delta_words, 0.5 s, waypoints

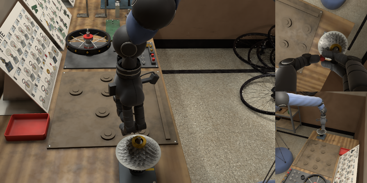R -6 574 577, -1 100 1, 38 1 -92, 3, tips 0 -14 158, 15 11 160, -15 11 160. Base. Camera 728, 3 62 79, 100 -4 0

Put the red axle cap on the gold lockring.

R right 36 down 1 near 34 ccw 2 tipright 1 close 2t500503499i500498499m500498499 B500500500
